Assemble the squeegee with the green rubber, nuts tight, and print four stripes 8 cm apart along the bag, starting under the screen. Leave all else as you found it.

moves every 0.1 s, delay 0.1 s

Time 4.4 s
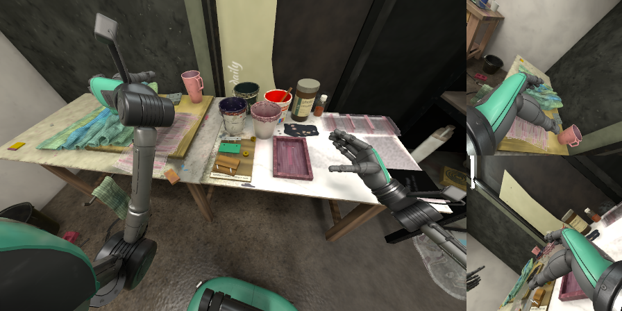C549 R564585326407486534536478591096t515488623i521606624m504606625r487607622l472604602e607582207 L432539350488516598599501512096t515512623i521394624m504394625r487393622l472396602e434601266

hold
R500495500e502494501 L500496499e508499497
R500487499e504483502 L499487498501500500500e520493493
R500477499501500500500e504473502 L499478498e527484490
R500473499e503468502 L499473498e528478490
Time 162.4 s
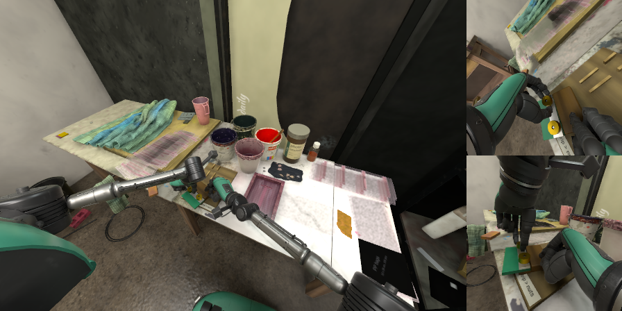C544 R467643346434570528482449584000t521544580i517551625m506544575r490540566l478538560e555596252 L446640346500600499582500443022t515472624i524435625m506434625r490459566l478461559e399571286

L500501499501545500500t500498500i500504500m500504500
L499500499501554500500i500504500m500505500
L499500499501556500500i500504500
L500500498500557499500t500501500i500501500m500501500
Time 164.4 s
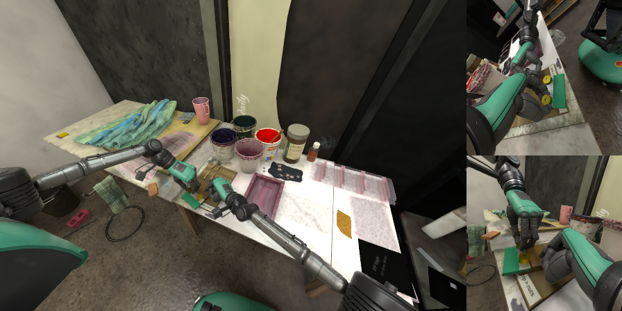C544 R467643347434570528482449584000t521544580i517551625m506544575r490540566l478538560e555596253 L446640347501600500410501543016t516468623i524436625m506437625r490458556l478459551e397561290

L498502503500557502500
L498502503500557502500e542500530
L498502502500556502500
L498501502501550502500
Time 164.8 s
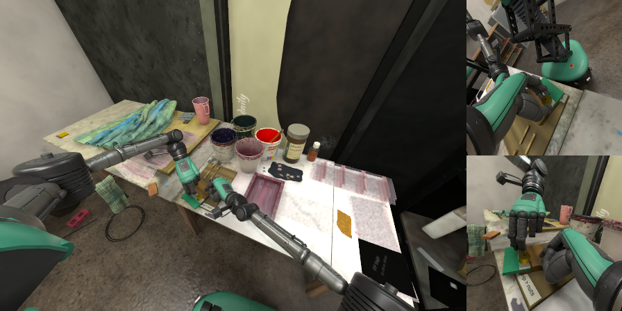C544 R467643346434570528482449584000t521544580i517551625m506544575r490540566l478538560e555597252 L446640347502600500469501595016t516467623i524436625m506437625r490457556l478458551e412562302

L497501502500530502500
hold
hold
L497501502501501501500t501484495i498511497m500510496
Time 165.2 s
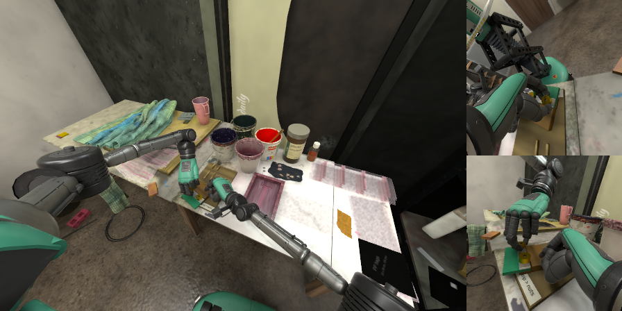C544 R467643346434570528482449584000t521544580i517551625m506544575r490540566l478538560e555597252 L446640347501600499494501600016t515468623i524436625m506437625r490457556l478458551e417562304

L497500502501498501500t501493498i499505499m500505498
L497496502500479501500t500501500i500499500m500499500
L497493502500457501500
L497493501499445501500t501501500i500498500m500499500e465495481
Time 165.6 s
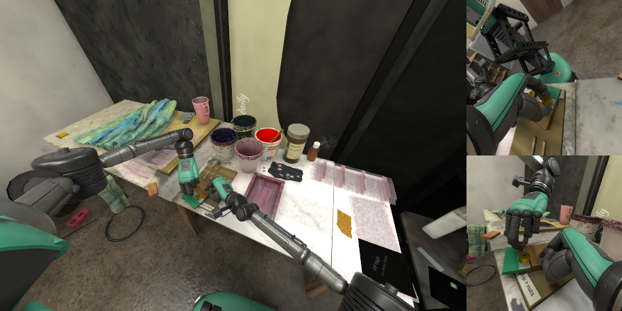C544 R467643346434569528482449584000t521544580i517551625m506544575r490540566l478538560e555597252 L446639347501600499476501597019t514469624i524435626m506435626r490457556l478458551e415562303

L497494500499442500500t501502500i500498500m500499500e460492476
L498497500499442500500t500504500i500496500m500498499e458490471
L498499499499442500500t500506500i500495499m500494499r500501502l500501504
L499500499499442499500t500506501i500496500r500502506l500501503
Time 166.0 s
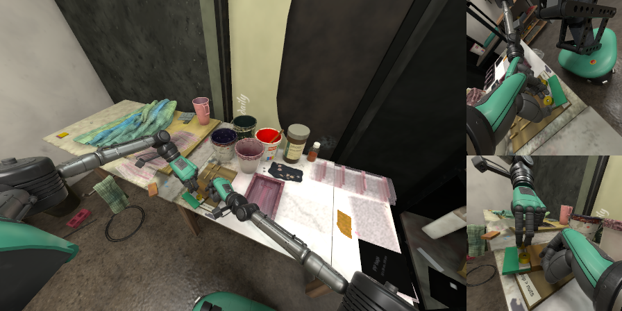C544 R467643346434570528482449584000t521544580i517551625m506544575r490540566l478538560e555596252 L445637347499600500408500540027t515473624i524431625m506432625r490458557l478459551e395558290

Ri499500499 L500499499499443499500i500498500r500501504l501502506
L500500499499448499500l500500503
L500500499499454499500t500501500r500500502l500500503
L500500499500459499500l500500502
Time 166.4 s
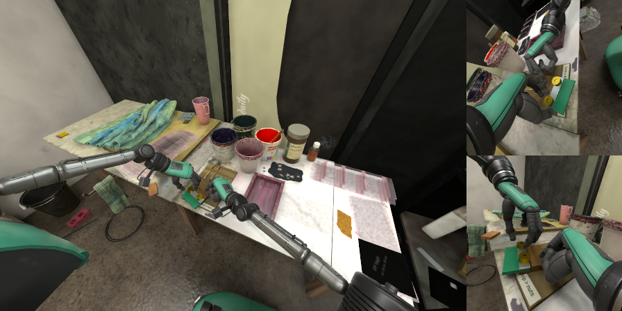C544 R467643346434570528482449584000t521544580i517551625m506544575r490540566l478538560e555596252 L445637347500600499403499475034t515477625i524429625m506428625r490459561l478460556e386553281

L501500499500466499500
L502499500500471499500r500500502
L502499500499474500500r500500502l501500501
L502500499499474500500r500500502
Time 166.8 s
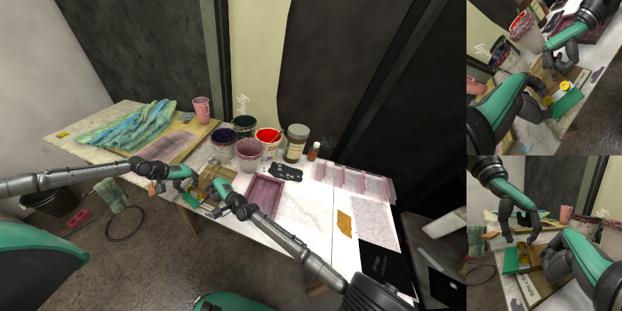C544 R467643346434570528482449584000t521544580i517551625m506544575r490540566l478538560e555596252 L445637346500600499429499429034t515477624i524429625m506428625r490459564l478460558e381547275

L501501499499472500500r500500502
L501500500499470499500l500501501
Ri500500499 L500500501499469500500r500501501
L500500502500465500500e504514502
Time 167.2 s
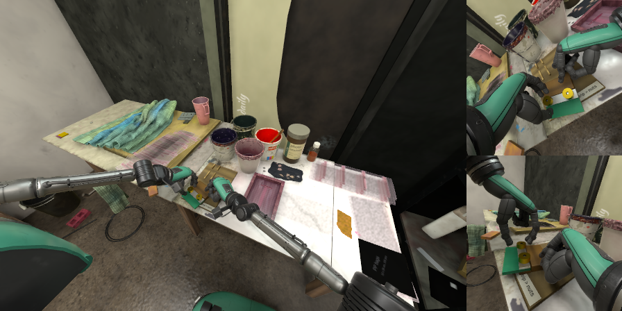C544 R467643346434570528482449584000t521544580i517551625m506544575r490540566l478538560e555596252 L446637346500600499464499407034t515477624i524429625m506428625r490459566l478461559e381548274

L501501502500456500500
L501501502499447500500
L501500503499443500500
Ri499499499 L500502503499442501500
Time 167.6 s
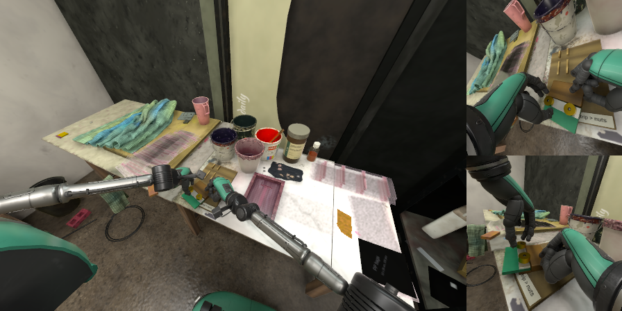C544 R467643346434570528482449584000t521544580i517551625m506544575r490540566l478538560e555597252 L446637346501600500524499403034t515477624i524429625m506428625r490460566l478461560e384555277

L500505503498443501500e537539523
L501506502498452501500e535530520
L501504500499472501500
hold
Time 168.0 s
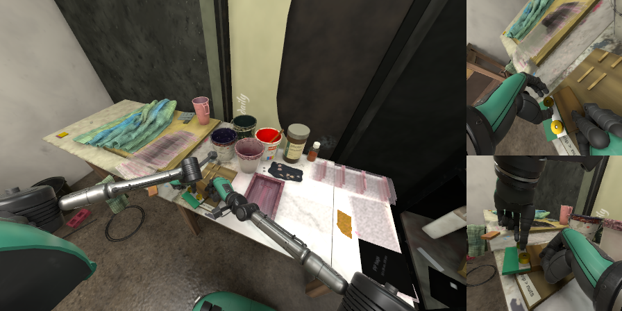C544 R467643346434569528482449584000t521544580i517551625m506544575r490540566l478538560e555596252 L446639346500600500583500445034t515477624i524429625m506428625r490460566l478461560e399572285

L499501500499499500500
hold
hold
L501504501500499500500t500496500i500505500m500504500
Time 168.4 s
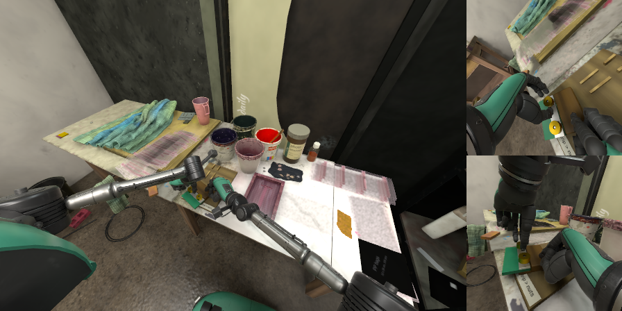C544 R467643347434570528482449584000t521544580i517551625m506544575r490540566l478538560e555596252 L446639346500600500584500446034t515477624i524429625m506428625r490460566l478461560e399572286

L500506501t500495500m500510500
L500505501500502500500i500505500
L500502501500508500500t500496500i500506500m500505500
L500500500500526500500t500496500i500505500
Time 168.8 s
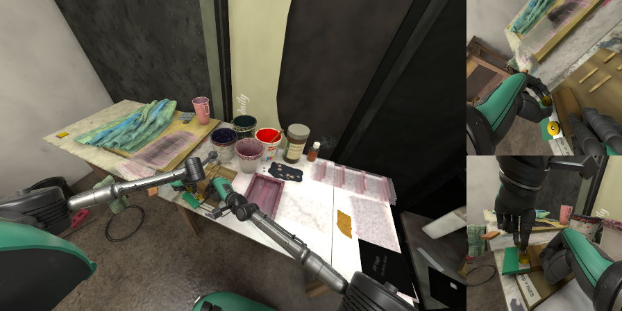C544 R467643347434570528482449584000t521544580i517551625m506544575r490540566l478538560e555596252 L446640347500600500582500443022t515473624i524435626m506437625r490460566l478461560e399572285

L500500500500545500500t500496500i500504500
L500500499501554500500t500498499m500502499
L500501498501556500500t500492497i499504498m500505498r500499498l501499499
L500501498501556500500t500486496i498508497m500508497r500500497l501500497
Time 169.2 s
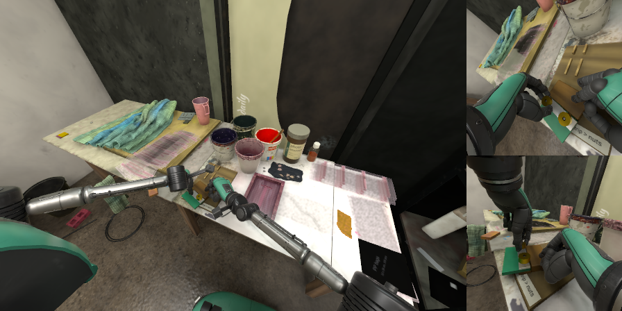C544 R467643347434570528482449584000t521544580i517551625m506544575r490540566l478538560e555596253 L446640347499600499535500406019t516471624i524437626m506437625r490460566l478461560e390564280

L500500498501555499500t500485496i498509497m500509497l501499497
Ri499500499 L499500499501546499500r500500497
L499500500501535499500i499510497m500509496r500500497l501500498
L499500500500530499500l500500498
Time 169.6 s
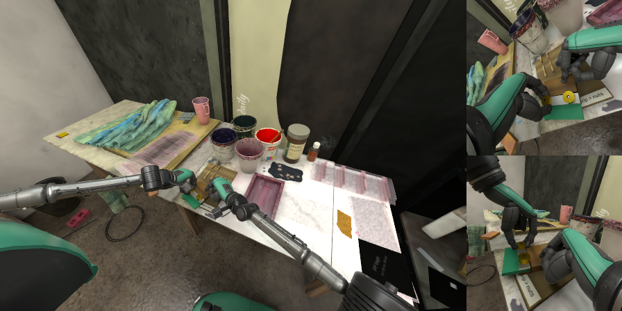C544 R467643346434570528482449584000t521544580i517550625m506544575r490540566l478538560e555596252 L446641346499600500460499408017t516468624i524437625m506437625r490460562l479460556e382551274

Ri499501500 L499500501500528499500r500500497l500500498
L499500501501527500500
L499500502501526500500r500499497l500499498
L498500502500526500500
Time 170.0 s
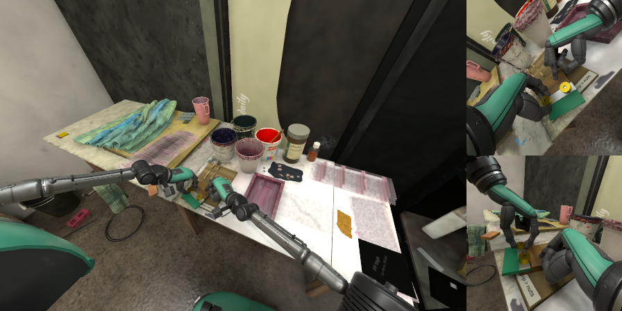C544 R467643346434570528482449584000t521544580i517550625m506544575r490540566l478538560e555596252 L445641346499600500428499431017t516469624i524437625m506437625r490460559l479460554e382550275

L498500502500526500500e505503508
L498501502500531500500r500499498l500499498
L498501502500538500500
L498500502500537500500
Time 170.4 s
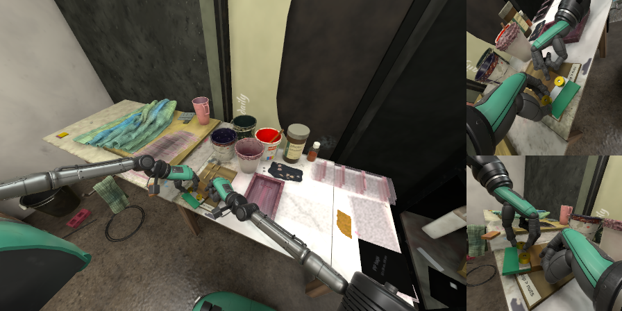C544 R467643346434570528482449584000t521544580i517551625m506544575r490540566l478538560e555596253 L445641347500600499405499469016t516468624i524437625m506437625r490459557l478459552e385553279

L499500502500523500500r500498499
hold
hold
L498500501500501500500t499488496i498509497m500508497
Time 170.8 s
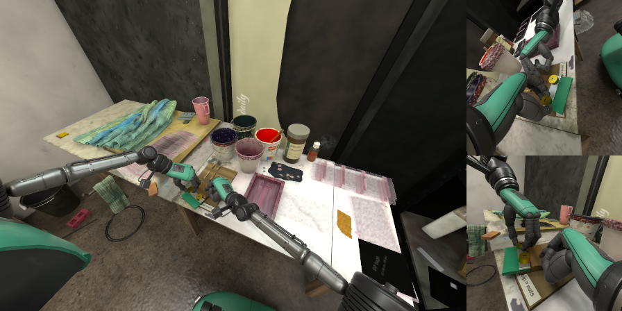C544 R467643346434570528482449584000t521544580i517551625m506544575r490540566l478538560e555596252 L446640347500600500401500489016t516468624i524437625m506437625r490457556l478458551e387556282

L498500501500499500500t500495499i499504499m500504499
L498496501499484500500t500501500i500499500m500499500
L498493501499467500500
L499491500499461500500t500502500i500499500m500499499
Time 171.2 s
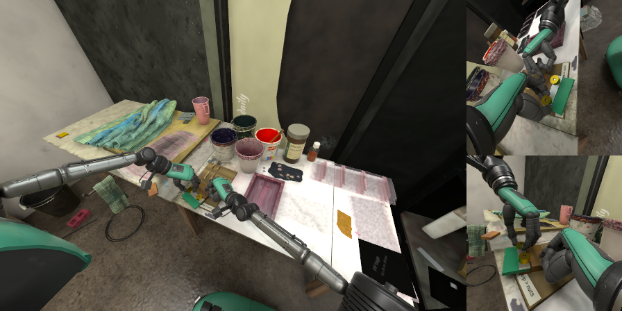C544 R467643346434569528482449584000t521544580i517551625m506544575r490540566l478538560e555596252 L445639346499600499405499468020t516469624i525434626m506434626r490457556l478458551e385553279

L500493500500465499500t500503500i500499499m500499499
L501496500500470499500t500504500i500498499m500498499
L502499499499473499500t500506500i500495500m500494500r500500503l500500503
L502499500499473499500t499505500i499495500r500502506l500501503
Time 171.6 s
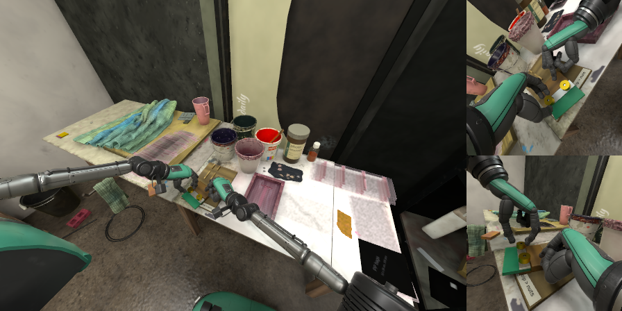C544 R467643346434570528482449584000t521544580i517551625m506544575r490540566l478538560e555596252 L445637346500600499429499430027t516473624i525432625m506432625r490457556l478459552e381548275

L501500500499472500500t499504500r500504505l501502506
L501501500499471500500r500502505
L501500501500471500500r500499503l500500503
L501500502499466500500r500499503l500500502e503515500
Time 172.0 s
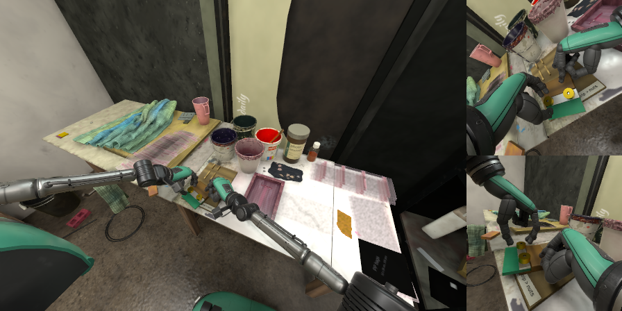C544 R467643346434570528482449584000t521544580i517551625m506544575r490540566l478538560e555596252 L446638346500600499463499407034t515477624i524428625m506429625r490460563l479460557e381549274

L500500502499455500500r500500502l500500502
L500502502499447500500
L501501503500444500500r500501501
L501503503499444500500r500500501e530539520
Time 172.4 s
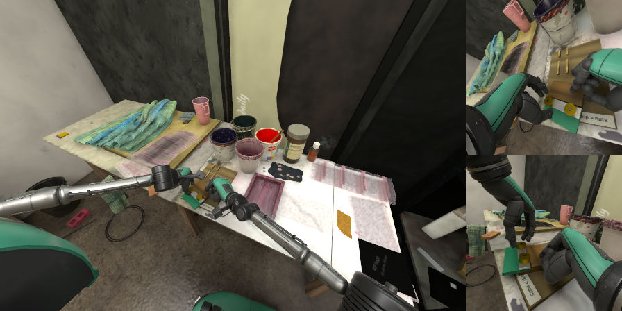C544 R467643347434570528482449584000t521544580i517551625m506544575r490540566l478538560e555596253 L446637347501600500532500405034t515477624i524428625m506429625r490460565l478460559e387561278

L500505502499444501500
L501505501498456501500
L501503500498477501500
hold
